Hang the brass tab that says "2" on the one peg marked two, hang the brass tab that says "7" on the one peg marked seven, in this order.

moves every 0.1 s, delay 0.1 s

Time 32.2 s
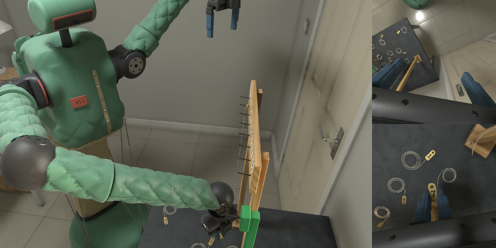C536 R529718386510599505588489547013e416603361 L534579491500600500575500566110e516543616

R493474489507516490500
R493475490508516491500e475495488
R493474490508516491500e476496489
R493473491507515491500e475497489
R493473491508515490500e474498489
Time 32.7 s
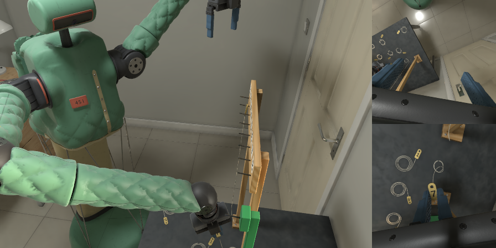C536 R526705380529595512594469517013e399597353 L534579491500600500575500566110e516543616

R494473491508515491500
R493473491509516491500
R493473492509515491500
R493473491509514491500
R494473492509514491500
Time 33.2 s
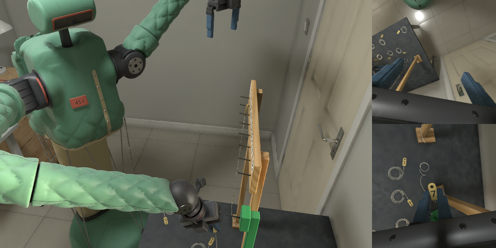C536 R523691376548586515587454485013e383592348 L534579491500600500575500566110e516543616

R494472492510515491500e481493497
R493471493510515491500
R494471494510514491500
R493471493511514491500
R494471494511513491500
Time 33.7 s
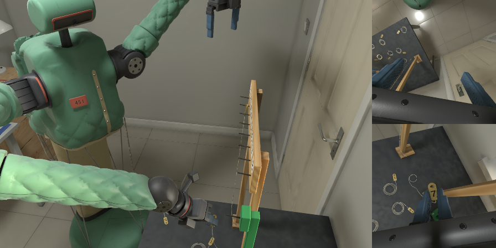C536 R521676371566574514570446454013e370585347 L534579491500600500575500566110e516543616

R494471494511513490500e484492500
R494471496511513491500e484499498
R494470496512513491500e481509494
R494470496512513491500e477524488
R495471496512513490500e477536484
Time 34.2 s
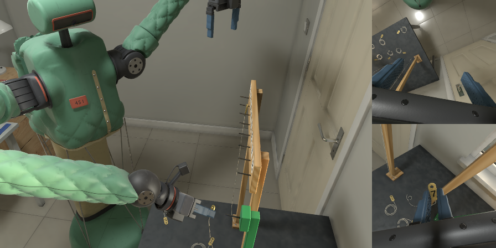C536 R518661368580559511547449428013e359579348 L534579491500600500575500566110e516543616

R495471496512513490500
R495470497512512490500
R496470498513512489500
R497469499513512489500e489546490
R497469499513511489500
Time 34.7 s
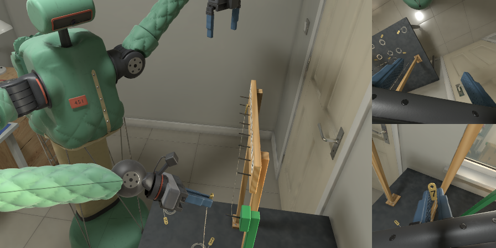C536 R516646366590543502520462410013e345601340 L534579491500600500575500566110e516543616

R497468499513511489500
R498469499513511489500
R499469499513511489500e505535497
R500468499513510488500
R502467500512509489500
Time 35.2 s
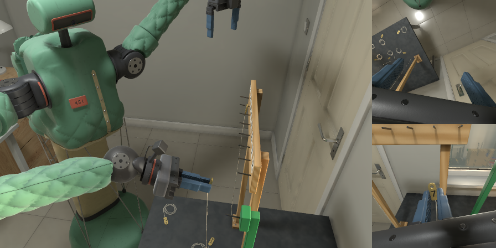C536 R516630365596525491495483402013e341621337 L534579491500600500575500566110e516543616

R506463500511509490500e517521499
R510459501509507491500e522510500
R514465501505504495500e524498501 Le503498493
R515476500e522494501
R509485500e515495501
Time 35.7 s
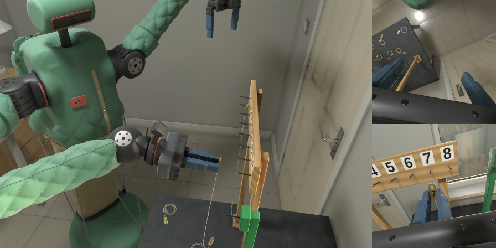C536 R522612365597514483483500402013e349628337 L534580491500600500575500566110e517543616

R501494500e508498501
Re502500500
hold
hold
hold
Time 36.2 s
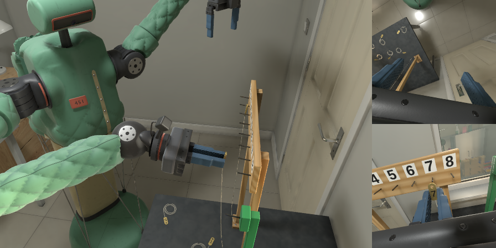C536 R523609365598514483483500402013e351625337 L534579491500600500575500566110e516543616

hold
R499499500
hold
hold
hold
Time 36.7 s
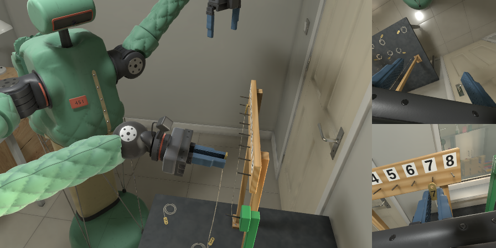C536 R524610365597514483482500402013e352625337 L534579491500600500575500566110e516543616

hold
hold
hold
hold
hold
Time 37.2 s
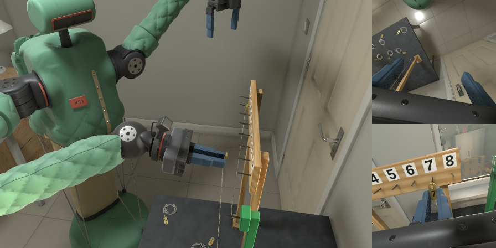C536 R523610365597514483482500402013e352625337 L534579491500600500575500566110e516544616

hold
hold
hold
hold
hold
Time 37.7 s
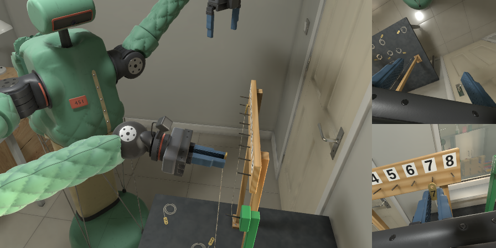C536 R523610365597514483483500402013e352625337 L534579491500600500575500566110e516543616

hold
hold
hold
hold
hold
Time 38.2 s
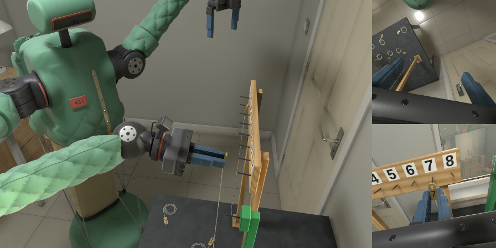C536 R523610365597514483483500402013e352625337 L534579491500600500575500566110e516543616

hold
hold
hold
hold
hold
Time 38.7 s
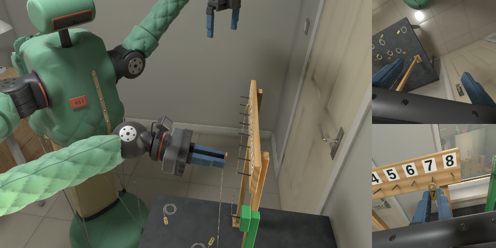C536 R523610365597514483482500402013e352625337 L534579491500600500575500566110e516543616

hold
hold
hold
R504499499
R510500498
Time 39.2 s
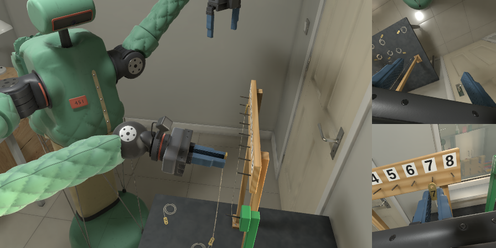C536 R524610365597514483482500402013e352625337 L534579491500600500575500566110e516543616

R511501498
R507500499
R502499499
R499498500
hold
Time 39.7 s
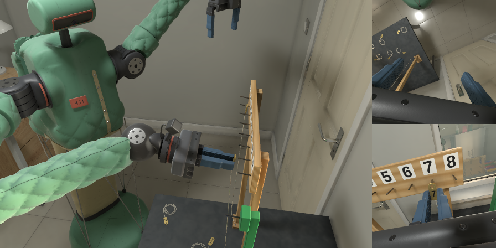C536 R528611364597514483482500402013e356626337 L534580491500600500575500566110e516543616

hold
hold
hold
hold
R500499500
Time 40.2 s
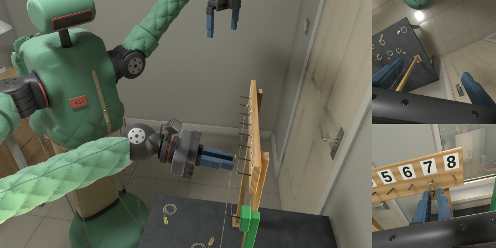C536 R528611364597514483483500402013e356626337 L534579491500600500575500566110e516543616

R502499500
R503499499
R504499499
R505499499
R505499499
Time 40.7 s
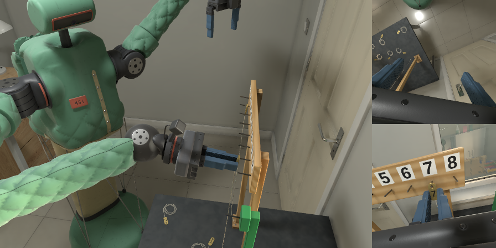C536 R531611364597514483483500402013e358627337 L534579491500600500575500566110e516543616

R506500499
R506500499e509500501
R505500499
R503499499
R501499500
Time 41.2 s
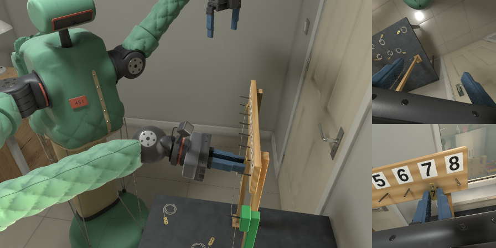C536 R535612363597514483483500402013e361626338 L534579491500600500575500566110e516543616

hold
hold
hold
hold
hold
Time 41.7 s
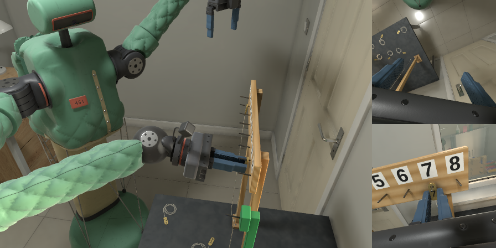C536 R535612363597514483483500402013e362627338 L534579491500600500575500566110e516543616

R497498500
hold
hold
hold
hold
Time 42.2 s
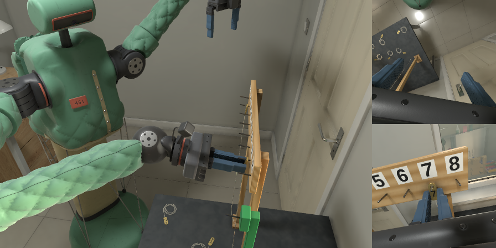C536 R535612363597514483483500402013e362627338 L534579491500600500575500566110e516543616

R498498500500500500519
hold
hold
hold
R497499501
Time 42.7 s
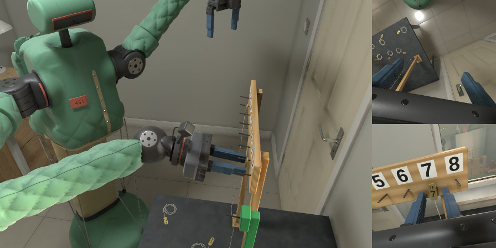C536 R535611363597514483482500402032e362626338 L534579491500600500575500566110e516543616

R492498502
R485496503
R478495503
R472495504e481500498
R468494505e477499498
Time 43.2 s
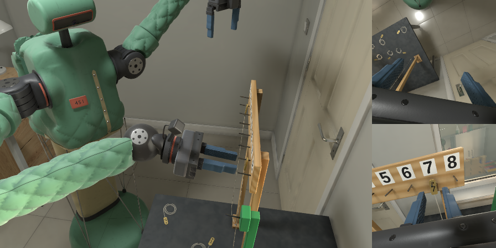C536 R528611364597514483482500402032e357627337 L534579491500600500575500566110e516543616

R466494506e476497499
R468495506e476500499
R474495505e479499499
R485497503e491500500
R494499501e498500500
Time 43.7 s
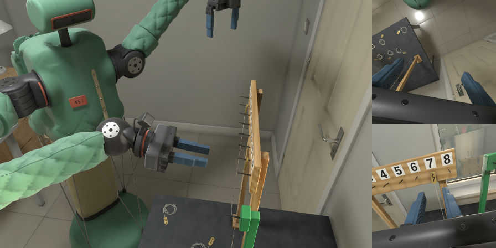C536 R513608367597514483482500402032e343625337 L534579491500600500575500566110e517543616

hold
hold
hold
hold
hold
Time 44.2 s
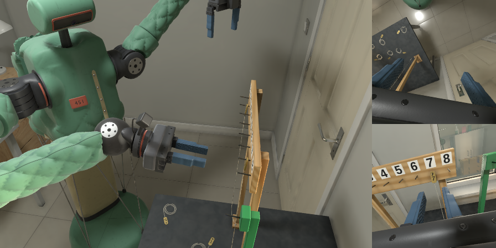C536 R513609367597514483482500402032e342625337 L534580491500600500575500566110e517544616

hold
hold
hold
hold
hold
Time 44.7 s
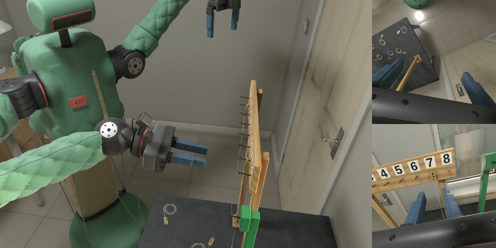C536 R513609367597514483482500402032e342625337 L534579491500600500575500566110e517544616

hold
hold
hold
hold
hold
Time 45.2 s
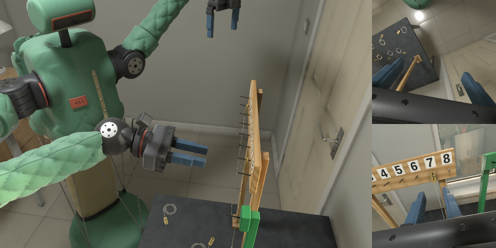C536 R513608367597514483482500402032e342625337 L534579491500600500575500566110e517544616

done
